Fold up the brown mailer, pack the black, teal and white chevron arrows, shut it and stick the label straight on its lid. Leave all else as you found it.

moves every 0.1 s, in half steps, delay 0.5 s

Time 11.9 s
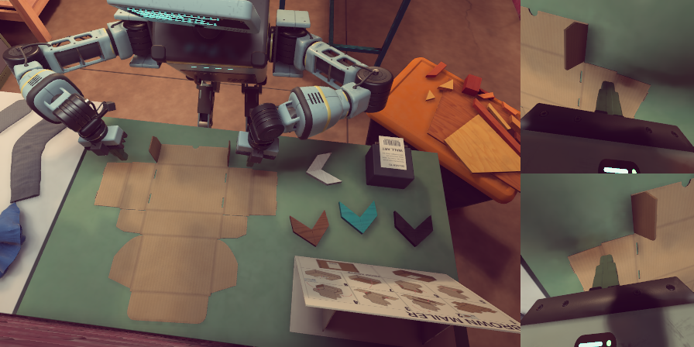C563 R400709370521598499598479494000e337670426 L498710365479598501598521493000e579660396

R457522479 L540522473
R485508490499500506500 L514510489498500495500
R498504499
R502502501
L499500502
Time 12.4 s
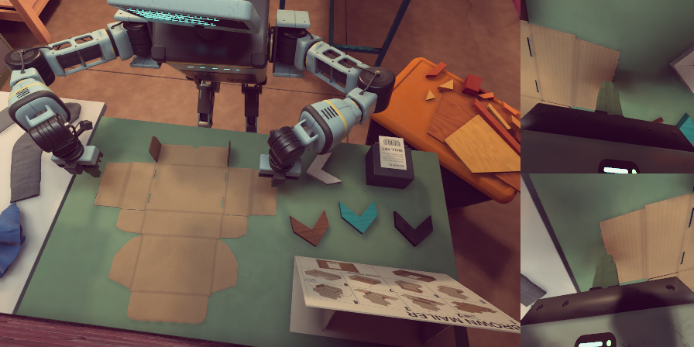C563 R379716359505600500600495494000e338672424 L517716351495600501600505493000e582662397

hold
R500502500 L500502500
R504514497 L503514495
R509526495500502500500 L506528492
R508526497 L503528495
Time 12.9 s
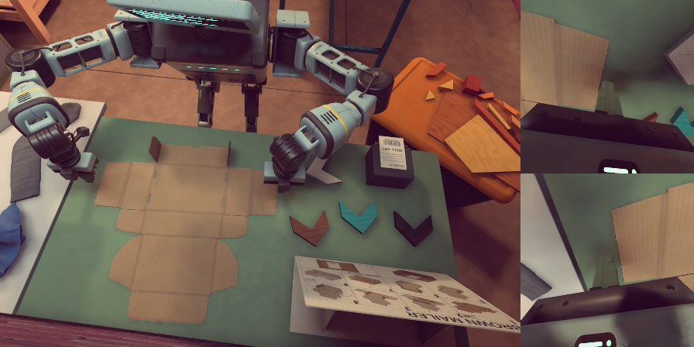C563 R376718357500600500600500494000e338672423 L520718349500600500600500493000e582663397

R507518499 L498518499
R506510501 L493508501
R511504501 L488504501
R513504500 L486504502
R513504500 L487502500
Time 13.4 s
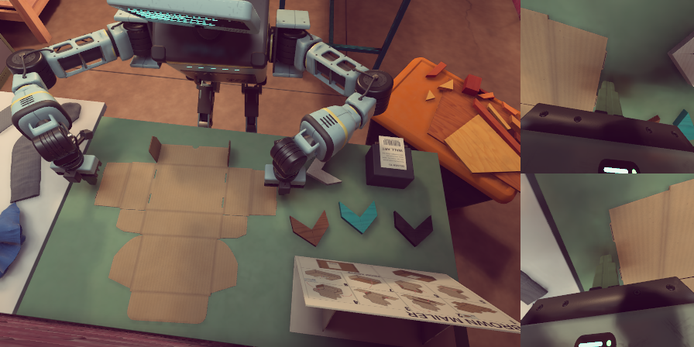C563 R377721356500600500600500493000e339673423 L521722348500600500600500493000e582664396

R512496499501500503500 L488494501501500498500
R509484500502498505500 L493484501501500494500
R512472499501498507500 L491472500500500491500
R514464498500500509500 L486464502498502490500
R521460497499500511500 L477460502498502490500
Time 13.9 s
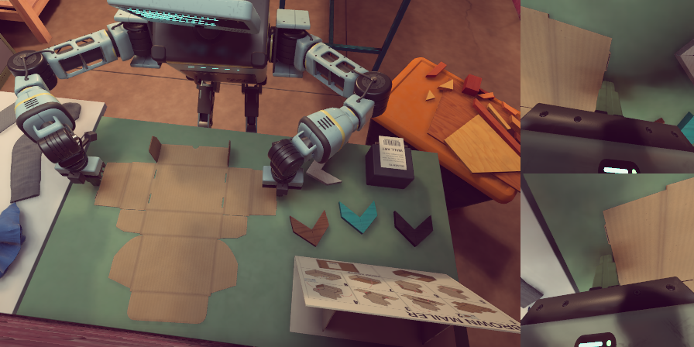C563 R379723356500600500600500493000e339673422 L519723348500600500600500493000e581665395

R528460498501498512500 L472458502500500491500
R532462498501498512500 L466460501501500489500
R538464496501500512500 L462464501499500488500e453466486
R542470496501500512500e533472474 L457472501499500488500
R538482496500500509500e528464483 L463484502500502491500
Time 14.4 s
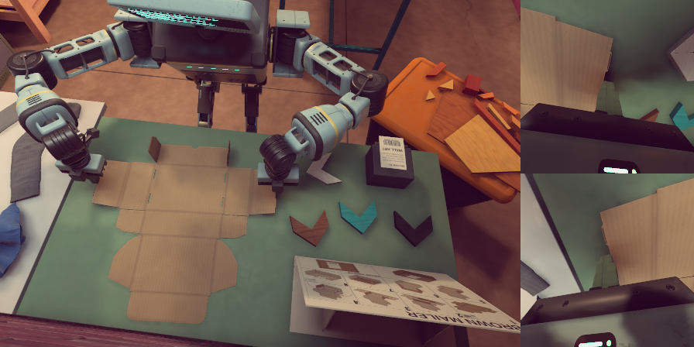C563 R380717356492600500599508492000e341671419 L518717348509600499599491493000e577662394

R498512499501500494500e495484511 L501512498499502506500
R455538501500500478500e455518543 L545538495500500522500
R441532498498500468500 L558532490502500532500
R452504488496500467500 L545506482502500532500
R489490463 L507490463501500521500
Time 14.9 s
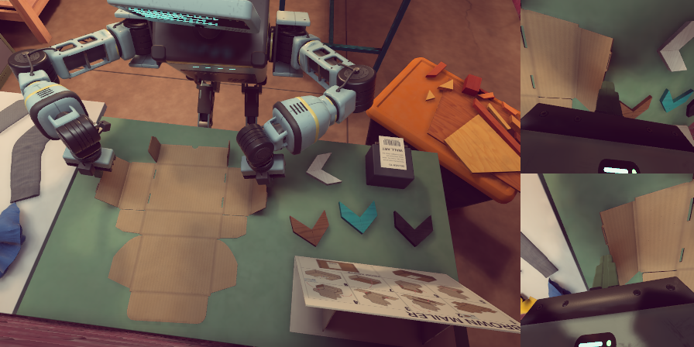C563 R388706356479598501597521493000e349664413 L510707349521598499597479493000e566654390

R525490439499500493500 L468490442
R546494424 L446494434
R546496424 L443496434
R549504431 L441502438
R549516435 L442516441
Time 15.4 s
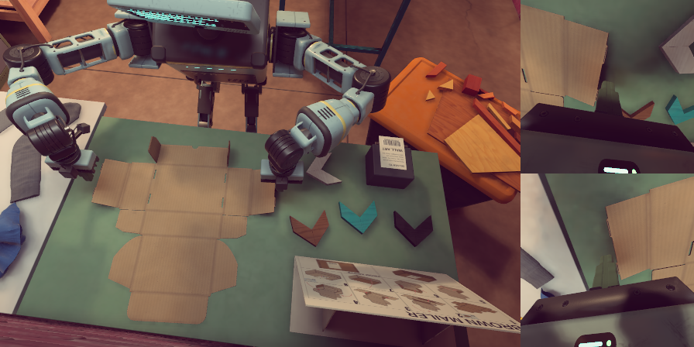C563 R378710354499600500600501493000e342666420 L519711346501600500600499493000e578659395

R542538445 L451538450
R531550459 L464552465
R517538479 L480538481
R507516495 L492514494
L500502500e500494500
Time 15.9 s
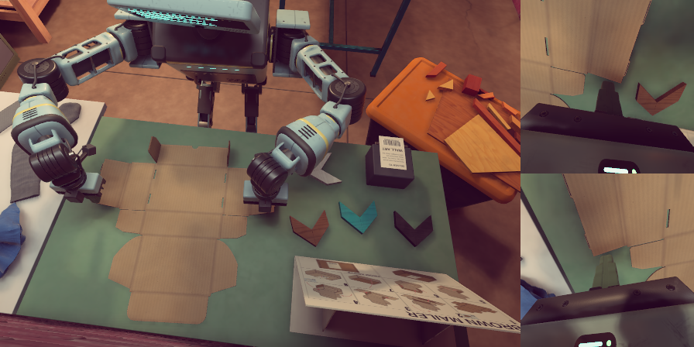C563 R390710335501600500600499493000e357665406 L505710329500600500600500493000e561660386

L502500501500500500500
hold
L500502500
R498502499 L500504500
R501512498 L502514501
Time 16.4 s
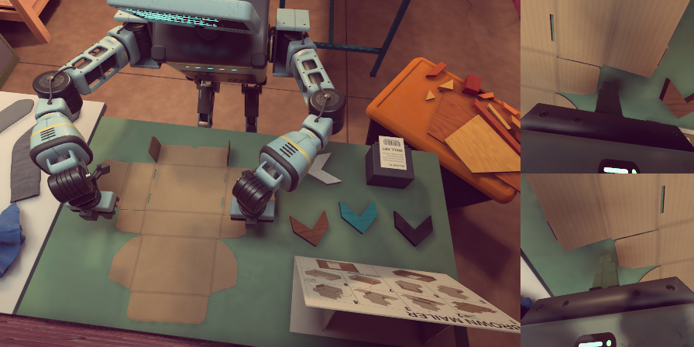C563 R396718328500600500600500493000e366669399 L498719322500600500600500493000e549666381

R504524497 L503524499
R504526497 L501526498
R505518498 L496518500
R507508499 L493508501
R511504501 L488502501
